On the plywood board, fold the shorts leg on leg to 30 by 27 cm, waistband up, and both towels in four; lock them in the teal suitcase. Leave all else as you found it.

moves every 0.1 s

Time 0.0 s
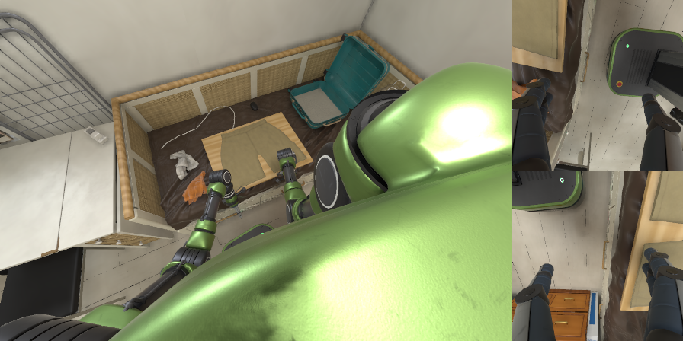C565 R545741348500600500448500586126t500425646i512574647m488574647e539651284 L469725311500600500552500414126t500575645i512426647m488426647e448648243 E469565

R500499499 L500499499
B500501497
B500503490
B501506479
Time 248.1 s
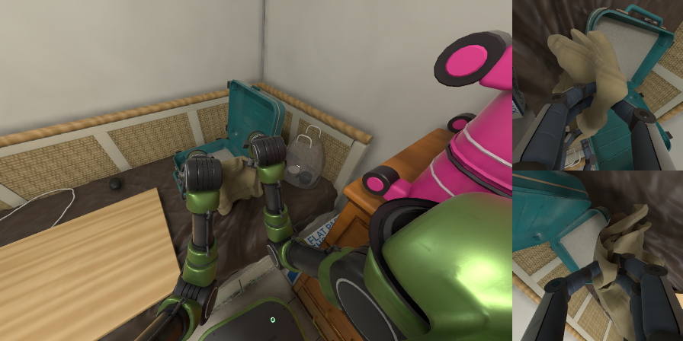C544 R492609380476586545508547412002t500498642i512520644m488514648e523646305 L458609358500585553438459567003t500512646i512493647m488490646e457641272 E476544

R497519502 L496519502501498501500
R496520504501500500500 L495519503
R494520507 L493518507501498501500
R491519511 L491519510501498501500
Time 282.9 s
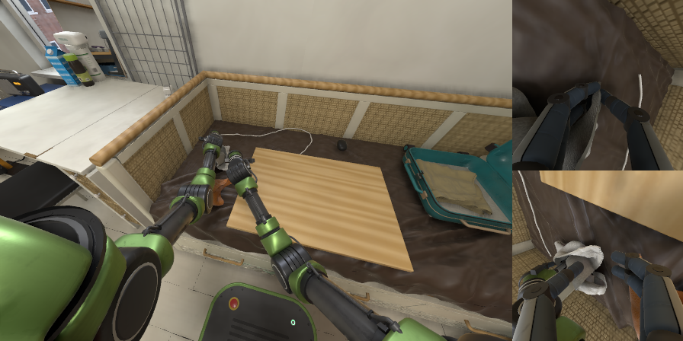C549 R472657396481582555511557419040t500471645i512528647m488528647e527640278 L435675454478585547498451587000t500506646i512496647m488495647e449626326 E514548

hold
L500499498t500469480m500523487
hold
L501500498
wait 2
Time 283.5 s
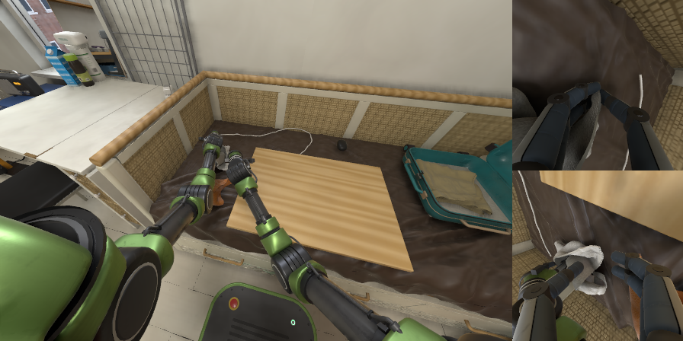C549 R472657396481582555511557419040t500471645i512528647m488528647e527640278 L435675454478585547498451587000t500505646i512495647m488495647e449627326 E514548

L501499499
L501500499
hold
hold
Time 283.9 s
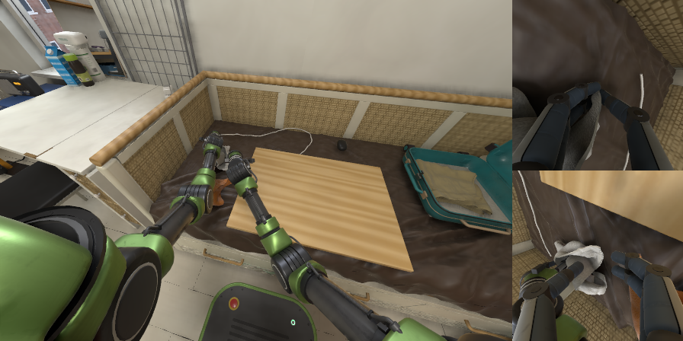C549 R472657396481582555511557419040t500471645i512528647m488528647e527640278 L435675454478585547498451587000t500505646i512495647m488495647e449626326 E514548

L501499498
hold
L501500498
hold
hold
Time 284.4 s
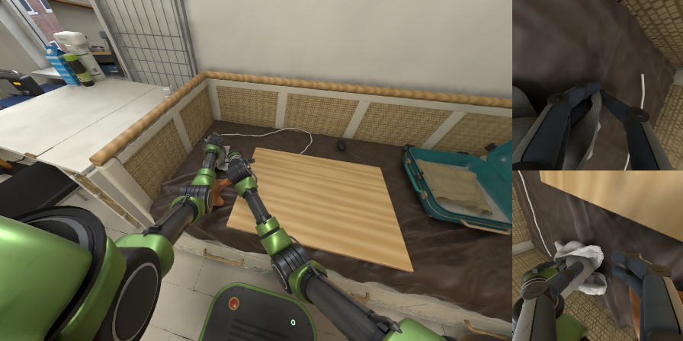C549 R472657396481582555511557419040t500471645i512528647m488528647e527640278 L436676454478585547498451587000t500505646i512495647m488495647e449627326 E514548

L501499499
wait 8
L500498498
hold
hold
hold
